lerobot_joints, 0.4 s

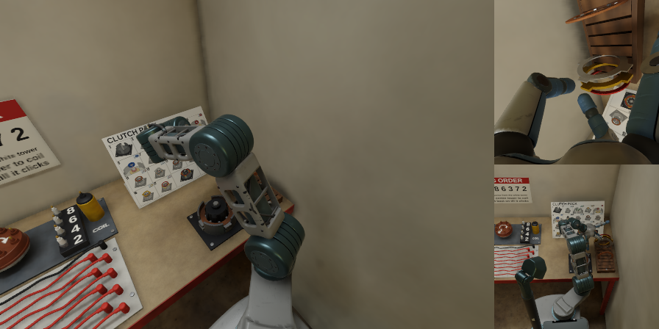R joints 50 -67 22 96 75 42 -74, 547 -283 1069, 8 -73 -68, 89 35 -28, 13, tips 0 -16 158, 124 0 138, 0 16 157, -124 0 138. Torso joints 582. Base. Camera 3 106 1564, 57 -51 -64, -66 -75 0
{"j1.pos": 49.7, "j2.pos": -66.8, "j3.pos": 22.4, "j4.pos": 95.5, "j5.pos": 75.1, "j6.pos": 41.6, "j7.pos": -74.3, "grip.pos": 8, "thumb_x.pos": 0.0, "thumb_y.pos": -16.1, "thumb_z.pos": 157.7, "index_x.pos": 123.9, "index_y.pos": 0.0, "index_z.pos": 138.3, "middle_x.pos": 0.0, "middle_y.pos": 15.6, "middle_z.pos": 157.0, "ring_x.pos": -123.8, "ring_y.pos": 0.0, "ring_z.pos": 138.4, "t1.pos": 582.2, "forward.pos": 0.0, "left.pos": 0.0, "turn_left.pos": 0.0}

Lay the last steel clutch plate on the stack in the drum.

{"j1.pos": 47.7, "j2.pos": -55.0, "j3.pos": 26.9, "j4.pos": 82.2, "j5.pos": 74.4, "j6.pos": 47.0, "j7.pos": -70.2, "grip.pos": 8, "thumb_x.pos": 0.0, "thumb_y.pos": -16.4, "thumb_z.pos": 156.8, "index_x.pos": 123.6, "index_y.pos": 0.0, "index_z.pos": 138.6, "middle_x.pos": 0.0, "middle_y.pos": 16.7, "middle_z.pos": 156.9, "ring_x.pos": -123.8, "ring_y.pos": 0.0, "ring_z.pos": 137.8, "t1.pos": 582.2, "forward.pos": 0.0, "left.pos": 0.0, "turn_left.pos": 0.0}
